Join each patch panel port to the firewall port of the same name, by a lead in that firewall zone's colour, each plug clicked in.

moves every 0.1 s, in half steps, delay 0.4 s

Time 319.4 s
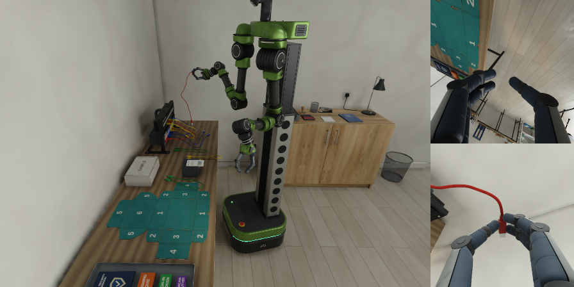C528 R456603760407495537512402517006t500487645i512510646m488512647e546646689 L538684516476588459593533516022t500520646i512481647m488481647e593642599

R541488481565464488500
R539488482565464486500
R539488486563466484500
R537488490563466484500
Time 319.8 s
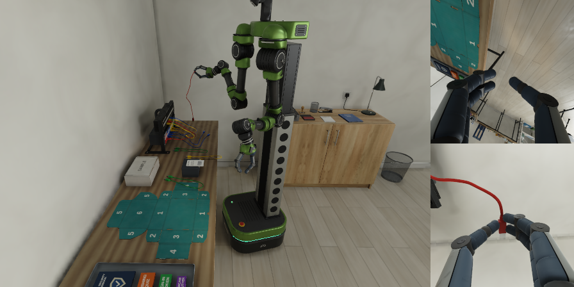C528 R461600756402491515506402484006t500487645i512510646m488512647e546646690 L538684516476588459593533516022t500520646i512481647m488481647e593642599

R536490494563466484500
R536490496563466482500
R534490500565468482500
R532488504565468480500
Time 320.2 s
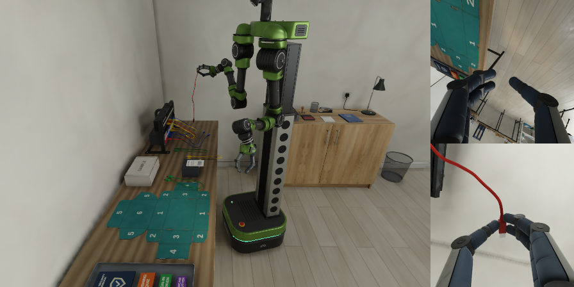C528 R467598753400497493506413451006t500487645i512510646m488512647e545646693 L538684516476588459593533516022t500520646i512481647m488481647e593642599

R529488510563468480500
R529488516563468480500
R527490520563468480500
R525490524564468478500
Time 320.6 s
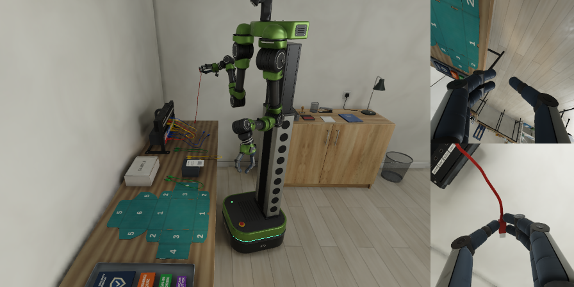C528 R472597752404512477510434426006t500487645i512510646m488512647e544645701 L538684516476588459593533516022t500520646i512481647m488481647e593642599

R524490528564470478500
R522490531564470476500
R520492535564472476500
R518494535560472476500
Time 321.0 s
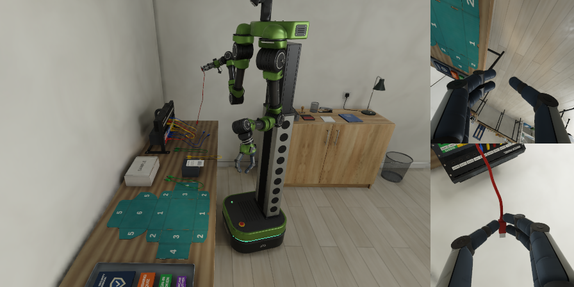C528 R477596754411533468519462409006t500487645i512510646m488512647e542643711 L538684516476588459593533516022t500520646i512481647m488481647e593642599

R516494535556474477500
R514496535551478481500
R514496533547480483500
R512498529541484485500
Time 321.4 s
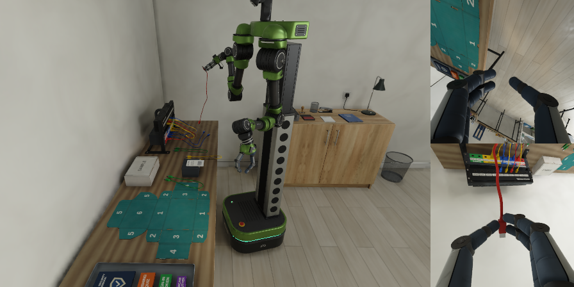C528 R481595759422555469531492405006t500487645i512510646m488512647e539639721 L538684517476588459593533516022t500520646i512481647m488481647e593642599

R510498525535486486500
R509498521529488488500
R507498516525490490500
R505498512519492491500
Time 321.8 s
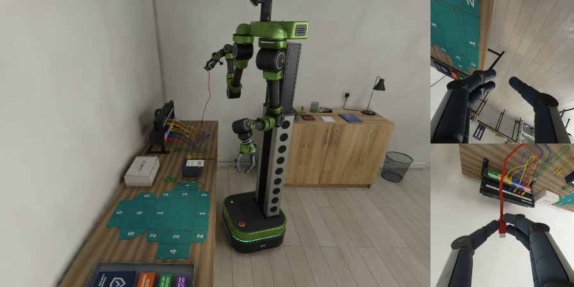C528 R483595765433571478544515411006t500487645i512510646m488512647e537636727 L538684517476588459593533516022t500520646i512481647m488481647e593642599

R503498508514494495500
R504498504508496497500
hold
hold
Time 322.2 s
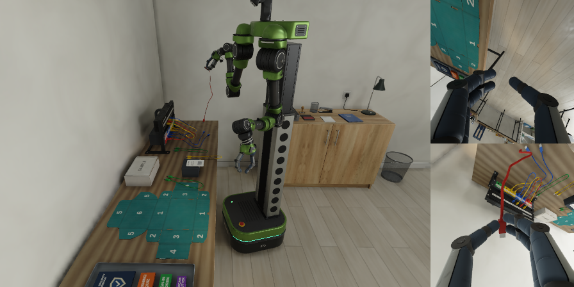C528 R484595769440579487552526419006t500487645i512510646m488512647e536635730 L538684517476588459593533516022t500520646i512481647m488481647e593642599

hold
hold
B500502500
B502509500
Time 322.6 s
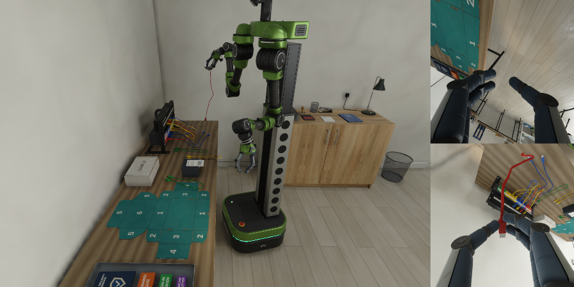C528 R485595771443581490555530422006t500487645i512510646m488512647e535634731 L538684517476588459593533516022t500520646i512481647m488481647e593642599

B505521500
B508533500
B511543501
B513552501
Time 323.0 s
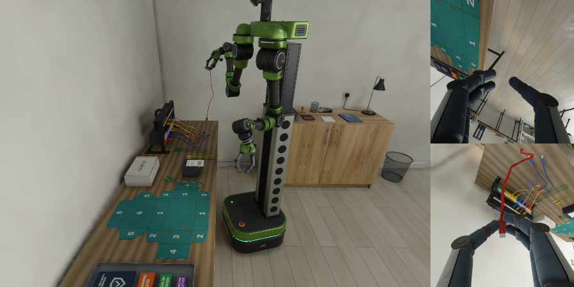C528 R485595771443581490555529422006t500487645i512510646m488512647e536634730 L538684517476588459593533516022t500520646i512481647m488481647e593642598

B515559501
B515563500
B516565501
B516565501
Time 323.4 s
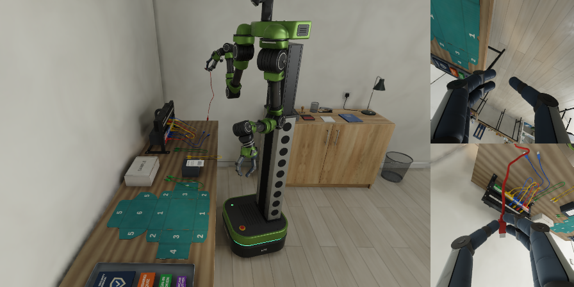C528 R485596759443581490555529422006t500487645i512510646m488512647e535634718 L538684505476588458593533516022t500520646i512481647m488481647e593643586

B516563501
B514559500
B513553501
B511545501
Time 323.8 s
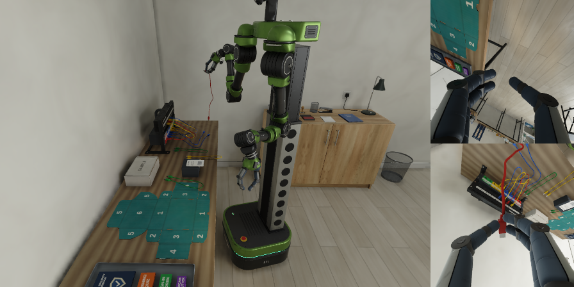C528 R484595731443581490555530422006t500487645i512510646m488512647e535634691 L538684477476588459593533517022t500520646i512481647m488481647e593642559

B509535501
B506523500
B503511500
hold
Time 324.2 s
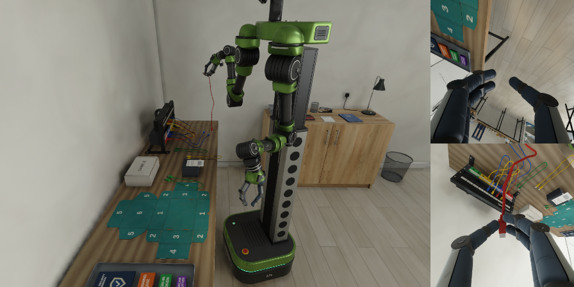C528 R484595704443581490556530422006t500487645i512510646m488512647e535634665 L538684451476588459593533517022t500520646i512481647m488481647e593642534

hold
hold
hold
hold
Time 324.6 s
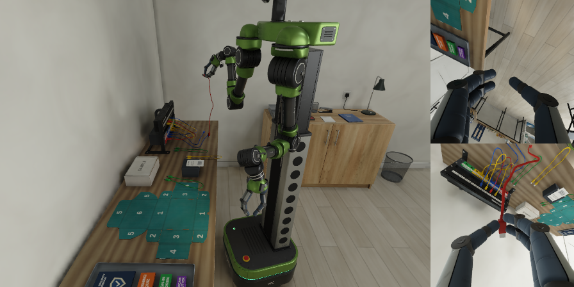C528 R484595692443581490556530422006t500487645i512510647m488512647e535634654 L538685439476588459593533517022t500520646i512481647m488481647e593642522

hold
hold
hold
hold
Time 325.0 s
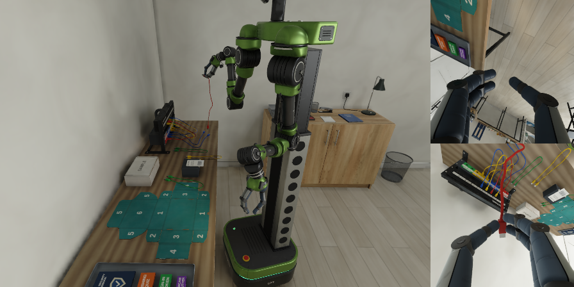C528 R484596695443581490556529422006t500487645i512510646m488512647e535634654 L538684441476588458593533517022t500520646i512481647m488481647e593642523

hold
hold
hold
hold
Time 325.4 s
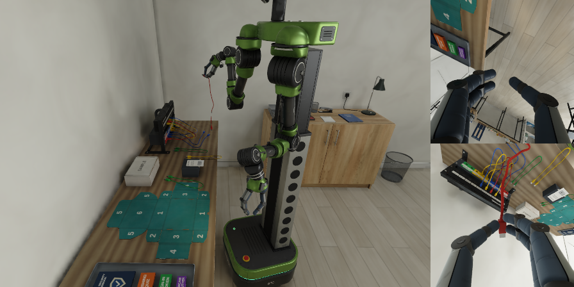C528 R484595694443581490556530422006t500487645i512510646m488512647e535634654 L538684440476588459593533517022t500520646i512481647m488481647e593642522

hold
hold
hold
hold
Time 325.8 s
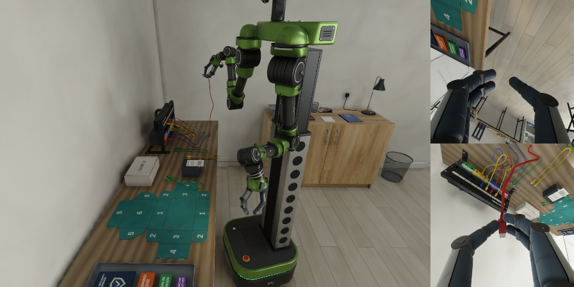C528 R484595694443581490556529422006t500487645i512510647m488512647e535634654 L538684440476588458593533517022t500520646i512481647m488481647e593642523

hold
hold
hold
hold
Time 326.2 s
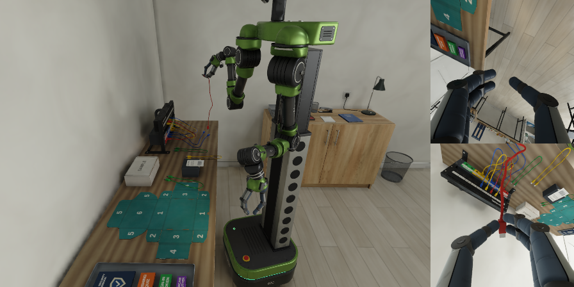C528 R484595694443581490556529422006t500487645i512510646m488512647e535634654 L538684440476588458593533517022t500520646i512481647m488481647e593642523

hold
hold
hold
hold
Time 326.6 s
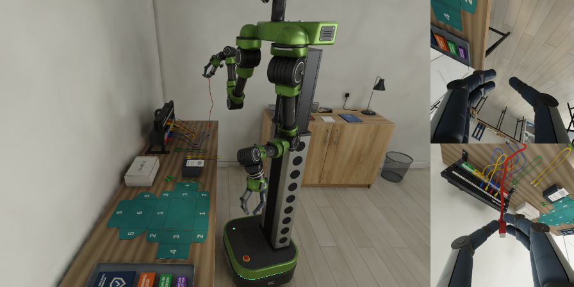C528 R484595694443581490556529422006t500487645i512510646m488512647e535634654 L538684440476588458593533517022t500520646i512481647m488481647e593642523

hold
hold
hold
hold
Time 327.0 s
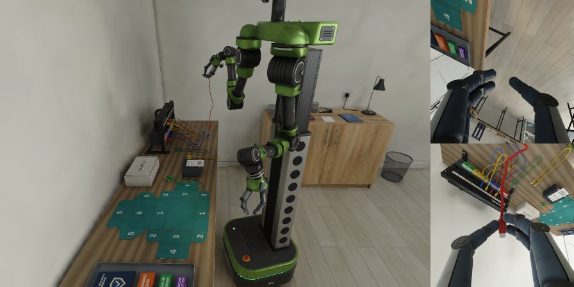C528 R484595694443581490556529422006t500487645i512510646m488512647e535634654 L538684440476588458593533517022t500520646i512481647m488481647e593642523

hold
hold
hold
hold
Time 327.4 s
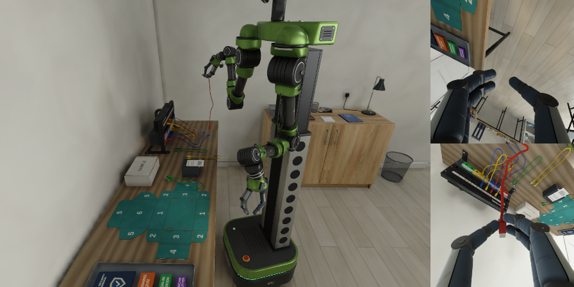C528 R484595694443581490556529422006t500487645i512510646m488512647e535634654 L538684440476588458593533517022t500520646i512481647m488481647e593642523

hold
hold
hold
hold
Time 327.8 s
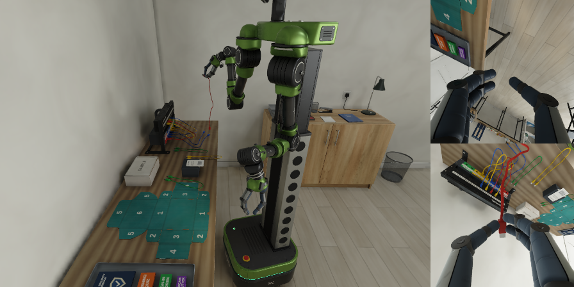C528 R484595694443581490556529422006t500487645i512510646m488512647e535634654 L538684440476588458593533517022t500520646i512481647m488481647e593642523

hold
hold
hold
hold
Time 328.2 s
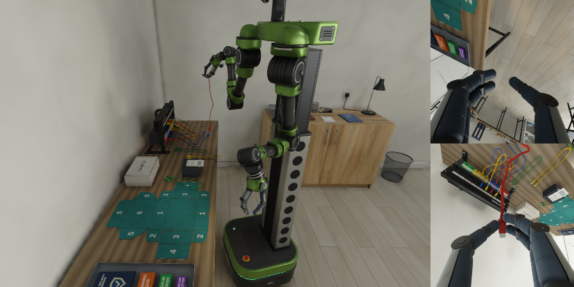C528 R484595694443581490556529422006t500487645i512510646m488512647e535634654 L538684440476588458593533517022t500520646i512481647m488481647e593642523

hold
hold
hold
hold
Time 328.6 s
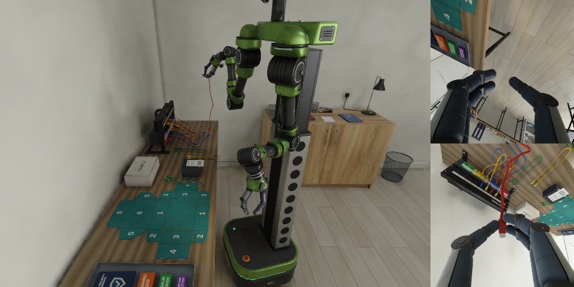C528 R484595694443581490556529422006t500487645i512510646m488512647e535634654 L538684440476588458593533517022t500520646i512481647m488481647e593642523

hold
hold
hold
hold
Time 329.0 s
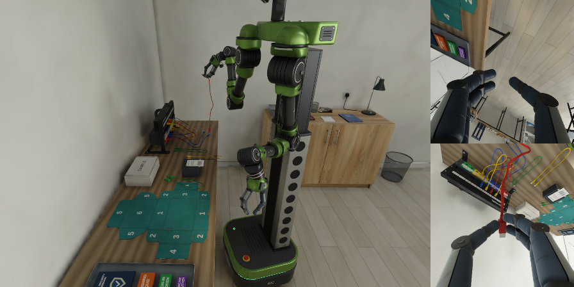C528 R484595694443581490556529422006t500487645i512510646m488512647e535634654 L538684440476588458593533517022t500520646i512481647m488481647e593642523

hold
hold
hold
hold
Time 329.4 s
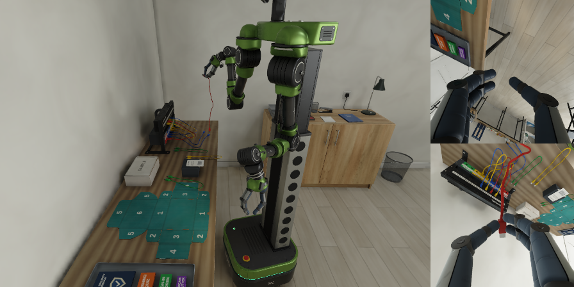C528 R484595694443581490556529422006t500487645i512510646m488512647e535634654 L538684440476588458593533517022t500520646i512481647m488481647e593642523

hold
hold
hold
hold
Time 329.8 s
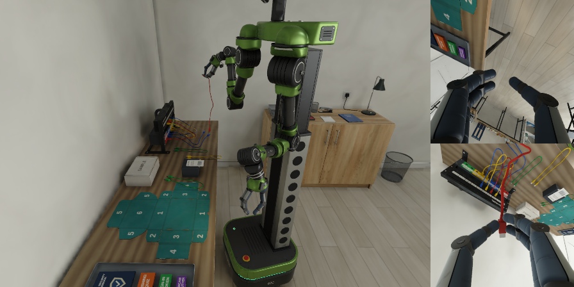C528 R484595694443581490556529422006t500487645i512510646m488512647e535634654 L538684440476588458593533517022t500520646i512481647m488481647e593642523

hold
R492512495496502500500
R480530493492504499500t500512495i500491496m500488495
R465552488486508499500m500489496
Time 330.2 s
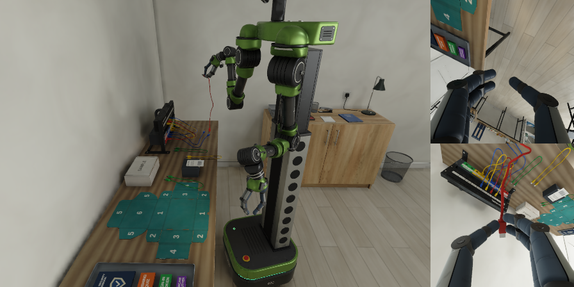C528 R484595694443581490556529422006t500487645i512510646m488512647e535634654 L538684440476588458593533517022t500520646i512481647m488481647e593642523

R453570485484510499500t500511496i500492497m500490496
R441586482480512497500t500510496
R433598479480512495500i500493497
R429604479481514491500
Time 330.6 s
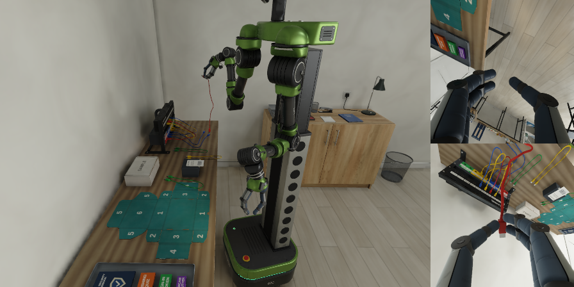C528 R482598694443581488555527421007t500487645i512510647m488512647e535635653 L538684440476588458593533517022t500520646i512481647m488481647e593642523

R427606477483514489500t500509496m500491496
R424606475485514485500t500509497
R422606470489512483500
R420602466491510481500m500491497
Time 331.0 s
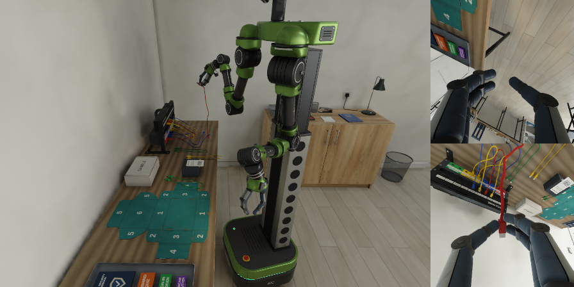C528 R472612691444581483550517415007t500487645i512510647m488512647e533639642 L538684440476588458593533517022t500520646i512481647m488481647e593642523

R420600464495508480500
R419598460498508478500
R417596458502506476500
R417594458506504476500
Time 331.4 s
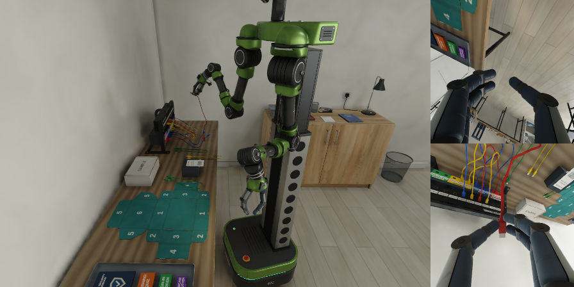C528 R460629687449584480545506411007t500487645i512510647m488512647e532642633 L538684440476588458593533517022t500520646i512481647m488481647e593642523

R417594458508502476500
R419598458510502477500
R425602461510504477500
R434608463508510476500
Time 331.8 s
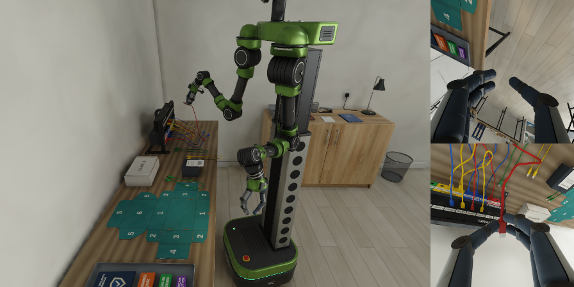C528 R447645681459589480542499409007t500487645i512510647m488512647e530643627 L538684440476588458593533517022t500520646i512481647m488481647e593642523

R444612470506516478500
R456620475503522480500
R467626480501528484500
R475628484503530486500
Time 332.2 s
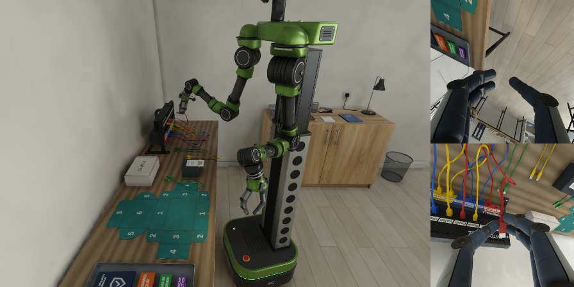C528 R434662675472595485540498408007t500487645i512510647m488512647e524642625 L538684440476588458593533517022t500520646i512481647m488481647e593642523

R479628486503532488500
R479626486505530488500
R477620490507526488500
R474610492509522491500
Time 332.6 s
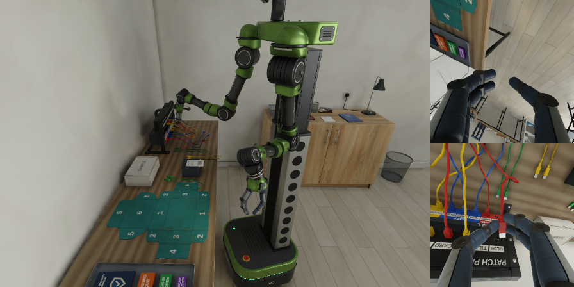C528 R427681671481598489528495404007t500487645i512510647m488512647e519641624 L538684440476588458593533517022t500520646i512481647m488481647e593642523

R474596494509516493500
R476578494506512494500
R480560497506508496500
R486536497
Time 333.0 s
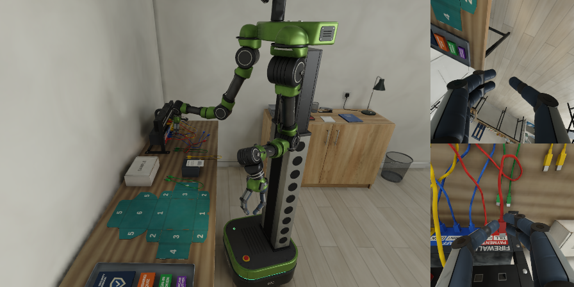C528 R423702670487599494512496401007t500487645i512510647m488512647e513639623 L538684440476588458593533517022t500520646i512481647m488481647e593642523

hold
hold
hold
hold
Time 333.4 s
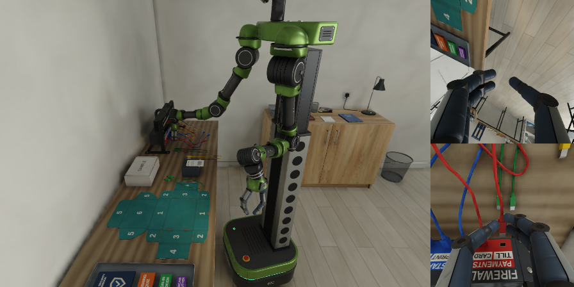C528 R419714669490599499505499400007t500487645i512510647m488512647e505635625 L538684440476588458593533517022t500520646i512481647m488481647e593642523

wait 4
R502498502
hold
hold
hold
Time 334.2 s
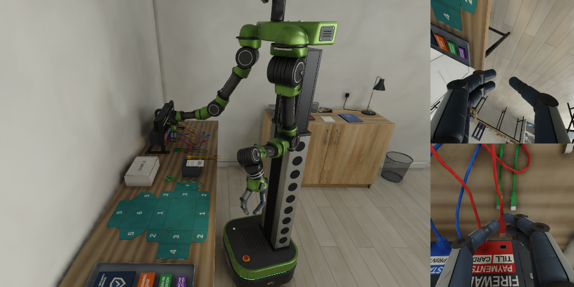C528 R418716669490599500505500400007t500487645i512510647m488512647e502633625 L538684440476588458593533517022t500520646i512481647m488481647e593642523

hold
R494498500496500500500
R484498501492500501500
R474498502488498501500
R472498504488498501500
R480498503
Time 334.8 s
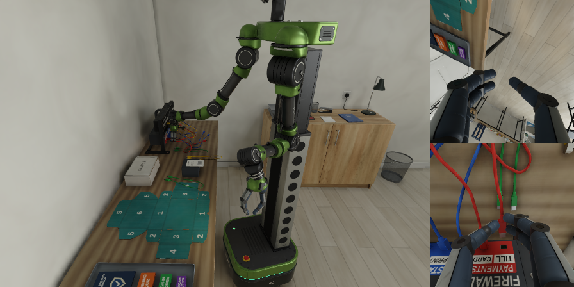C528 R418716670490599500505500400007t500487645i512510647m488512647e502633625 L538684440476588458593533517022t500520646i512481647m488481647e593642523

hold
hold
hold
hold
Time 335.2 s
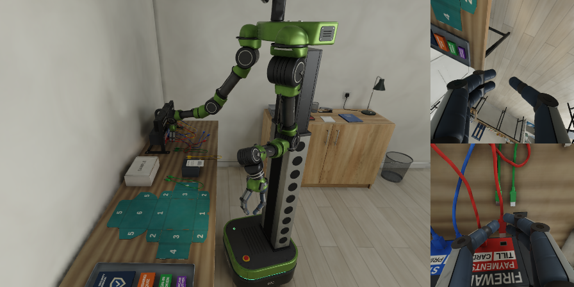C528 R415716670490599494505495400007t500487645i512510647m488512647e498630628 L538684440476588458593533517022t500520646i512481647m488481647e593642523

hold
hold
R496498498496500500500
R490496495494500500500
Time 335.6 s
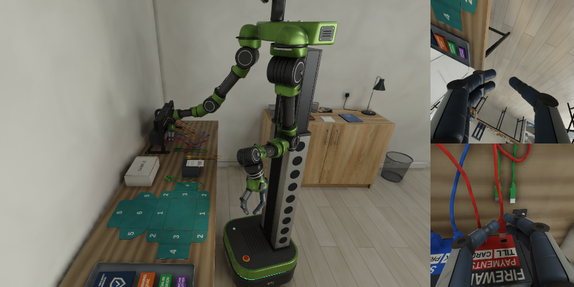C528 R413716670490599492506493400007t500487645i512510647m488512647e496629629 L538684440476588458593533517022t500520646i512481647m488481647e593642523

R486496497
R488496497
R488496499
R490498497
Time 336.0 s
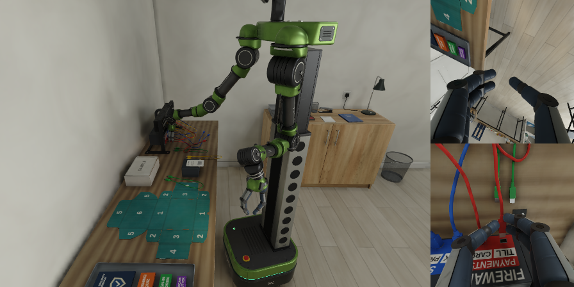C528 R413716670490599492506492400007t500487645i512510647m488512647e496628629 L538684440476588458593533517022t500520646i512481647m488481647e593642523

R490498499
R490498499
R492498499
R490496499
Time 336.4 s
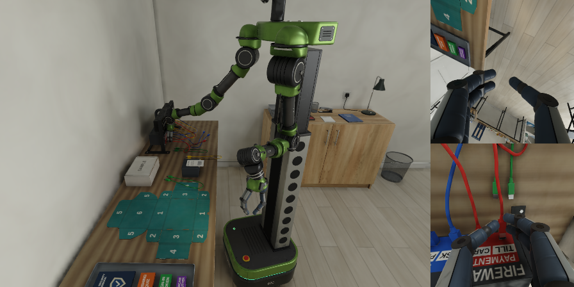C528 R410716669490599490506490401007t500487645i512510647m488512647e492626630 L538684440476588458593533517022t500520646i512481647m488481647e593642523

R490496499
R490496499
R492498499
R494496500500500502500
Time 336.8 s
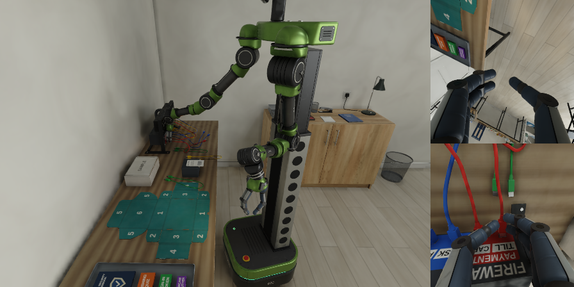C528 R409716669490599490506490401007t500487645i512510647m488512647e490623631 L538684440476588458593533517022t500520646i512481647m488481647e593642523

hold
hold
hold
R492498499500500506500t500510496i500492497m500490496
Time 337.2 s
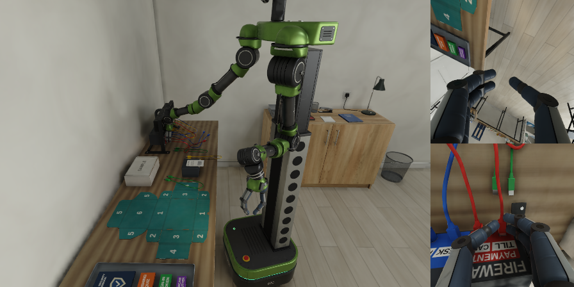C528 R408716670490599490506490401007t500487645i512510647m488512647e488622631 L538684440476588458593533517022t500520646i512481647m488481647e593642523

R490498499499500510500t500513495i500490496m500488495
R486498499
R484498499
R480498501
R478498500
